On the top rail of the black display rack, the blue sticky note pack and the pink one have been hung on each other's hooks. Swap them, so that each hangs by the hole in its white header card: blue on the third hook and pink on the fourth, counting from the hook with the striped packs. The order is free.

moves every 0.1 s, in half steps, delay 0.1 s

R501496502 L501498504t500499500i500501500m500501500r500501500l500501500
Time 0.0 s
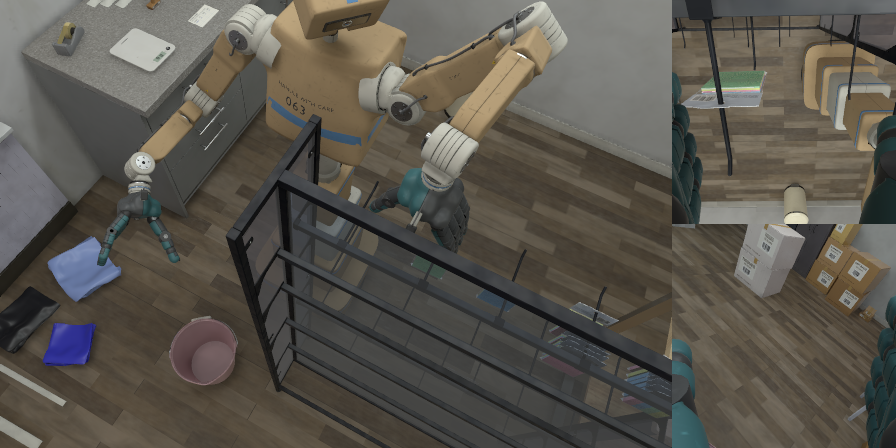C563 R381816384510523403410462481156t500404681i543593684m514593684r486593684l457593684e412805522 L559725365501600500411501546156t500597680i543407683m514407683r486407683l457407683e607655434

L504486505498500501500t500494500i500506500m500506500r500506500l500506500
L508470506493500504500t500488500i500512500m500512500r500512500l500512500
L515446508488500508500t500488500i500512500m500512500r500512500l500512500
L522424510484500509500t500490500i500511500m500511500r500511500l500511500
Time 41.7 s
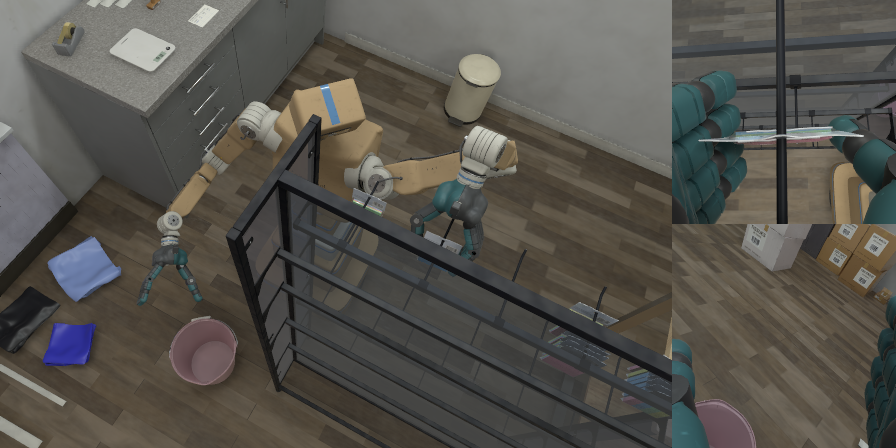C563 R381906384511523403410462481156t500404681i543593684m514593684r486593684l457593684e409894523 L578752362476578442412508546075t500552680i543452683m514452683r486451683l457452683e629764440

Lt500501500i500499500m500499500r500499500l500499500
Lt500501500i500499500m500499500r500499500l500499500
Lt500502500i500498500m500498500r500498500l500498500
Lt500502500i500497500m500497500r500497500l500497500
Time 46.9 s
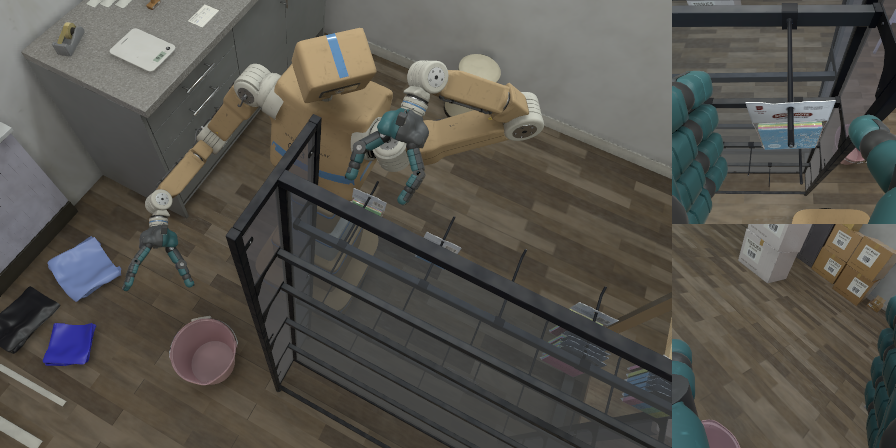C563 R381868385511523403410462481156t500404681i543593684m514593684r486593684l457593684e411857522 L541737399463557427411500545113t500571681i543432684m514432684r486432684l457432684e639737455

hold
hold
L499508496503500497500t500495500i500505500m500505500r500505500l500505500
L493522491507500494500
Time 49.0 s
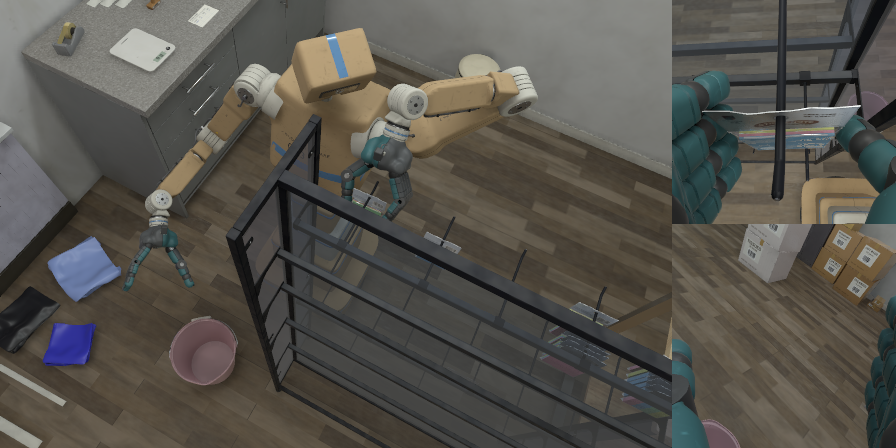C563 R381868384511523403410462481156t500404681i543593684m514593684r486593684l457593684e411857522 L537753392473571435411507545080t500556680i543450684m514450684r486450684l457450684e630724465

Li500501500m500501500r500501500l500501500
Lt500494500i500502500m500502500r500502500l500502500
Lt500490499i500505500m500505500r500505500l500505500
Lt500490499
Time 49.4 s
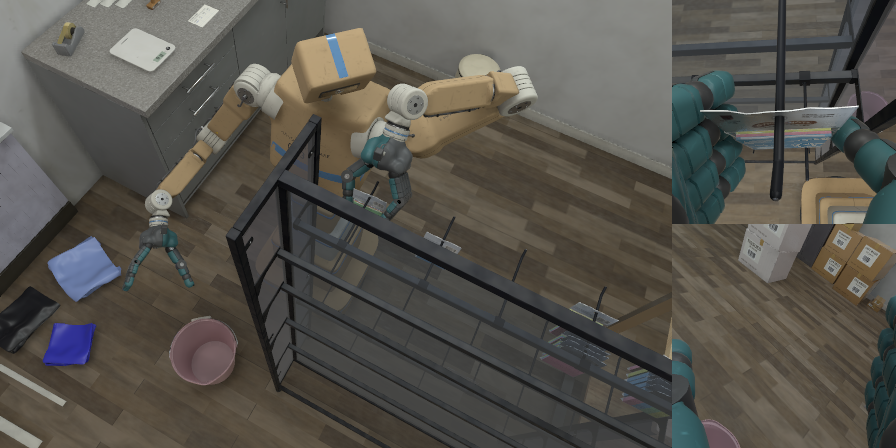C563 R381868384511523403410462481156t500404681i543593684m514593684r486593684l457593684e411857522 L537753392473571435411507545077t500553681i543450684m514450684r486450684l457450684e630724465

Lt500489498i500506499m500506499r500507499l500506499
Lt500489499
hold
hold
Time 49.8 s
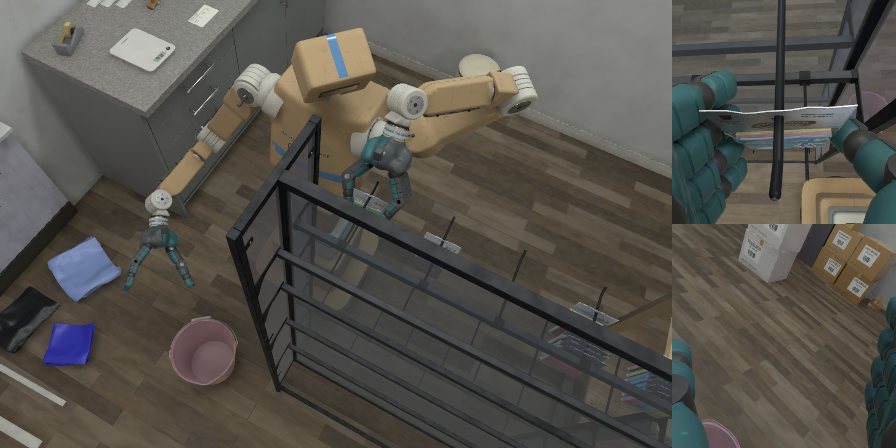C563 R381868384511523403410462481156t500404681i543593684m514593684r486593684l457593684e411857522 L537753392473571435411507545074t500552680i543452683m514452683r486452683l457452683e630724465

hold
L504498501
hold
L504498501
hold
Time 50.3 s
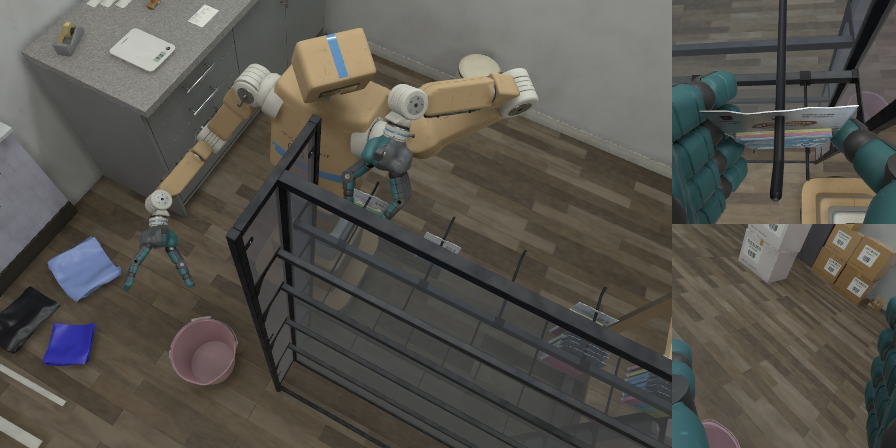C563 R381868384511523403410462481156t500404681i543593684m514593684r486593684l457593684e411857522 L537753391473571435411507545074t500552680i543452683m514452683r486452683l457452683e631725463

hold
L506496515502502501500
L510492526507502504500
L514492534513504509500
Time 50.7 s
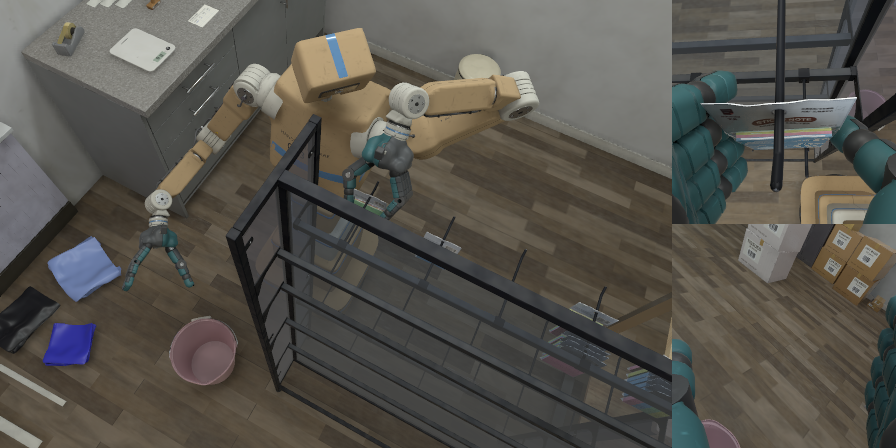C563 R381868384511523403409462481156t500404681i543593684m514593684r486593684l457593684e411857522 L538753393472572436411506545074t500552680i543452683m514452683r486452683l457452683e632726462

L517494537517504510500
L515494531522504504500
L513492525524502497500
L511486530521502494500
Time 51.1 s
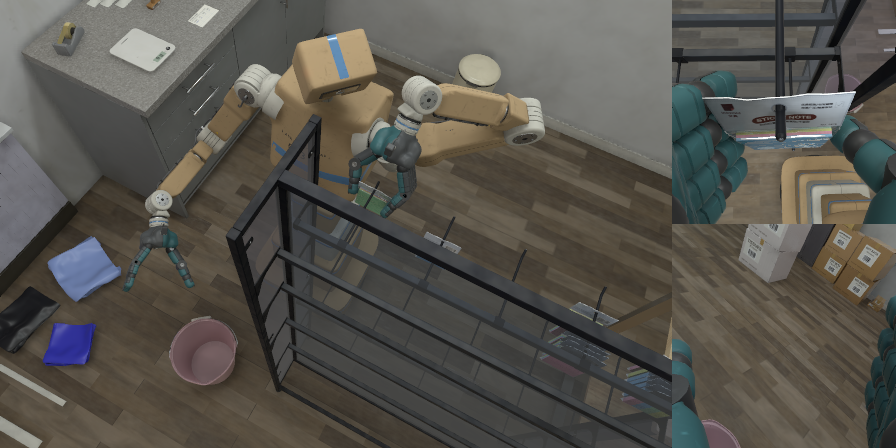C563 R381868384511523403410462481156t500404681i543593684m514593684r486593684l457593684e411857522 L541751400467579449412494548074t500553680i543452683m514452683r486452683l457452683e636732451

L513480532513502496500
L518476532508502498500
L521474531
L528470525501500498500
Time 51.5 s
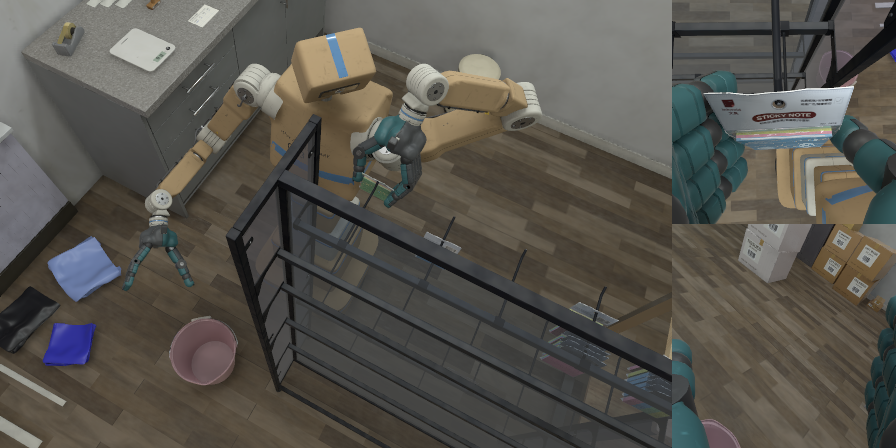C563 R381868384511523403410462481156t500404681i543593684m514593684r486593684l457593684e411857522 L544747407469584455413493548074t500552680i543452683m514452683r486452683l457452683e635730458

L534464515497500497500
L543456498494500493500
L557450480493500491500
L567442466493500490500
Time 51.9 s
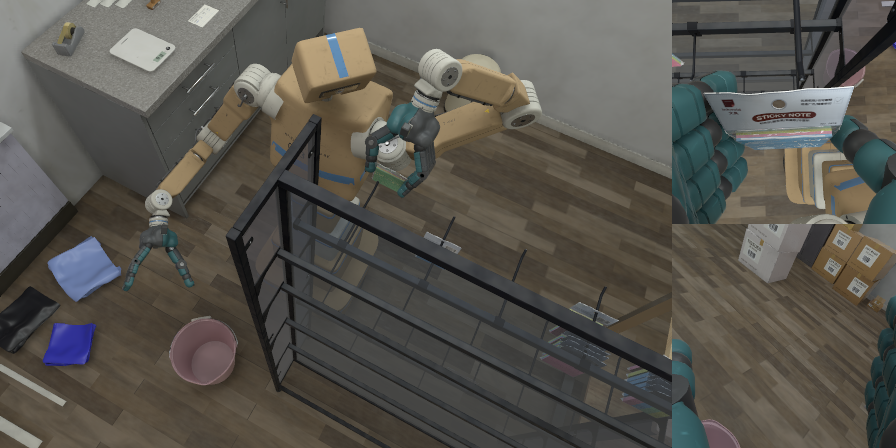C563 R381868385511523403410462481156t500404681i543593684m514593684r486593684l457593684e411857522 L551739408471583453412497548074t500552680i543452683m514452683r486452683l457452683e635731459

L573438456491500490500
L576436453491498490500
L576438451489498491500
L576440451488498489500
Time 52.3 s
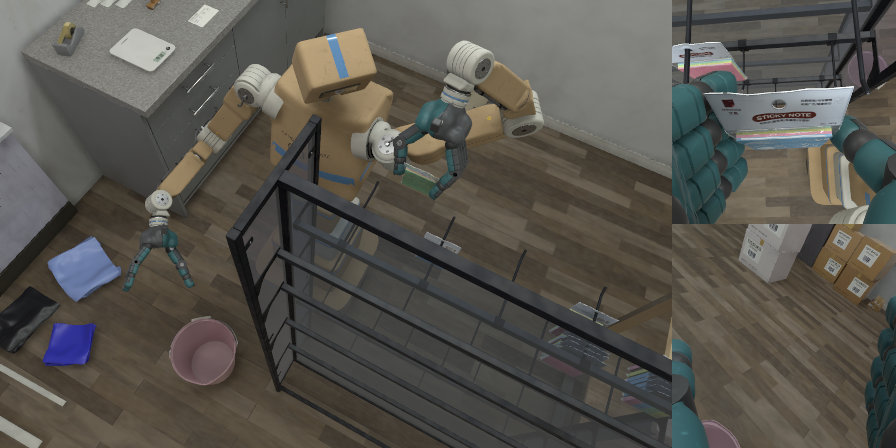C563 R381868384511523403410462481156t500404681i543593684m514593684r486593684l457593684e411857522 L567726398476582448413505549074t500552680i543452683m514452683r486452683l457452683e636732453

L577440451488498489500
L578440453489498491500
L578442453489498491500
L582446454488496489500
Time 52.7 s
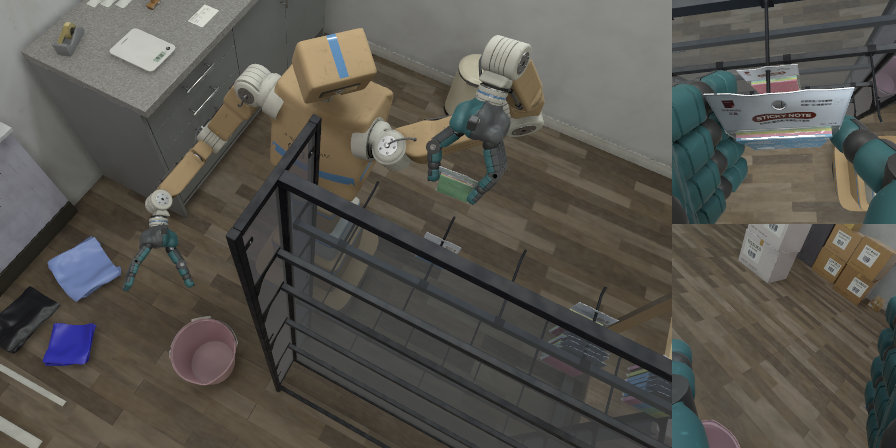C563 R381868384511523403410462481156t500404681i543593684m514593684r486593684l457593684e411857522 L584714387481580443414514548074t500552680i543452683m514452683r486452683l457452683e635730452

L582448454488496489500
L585450455489498491500
L587452456489498491500
L590456460487498491500
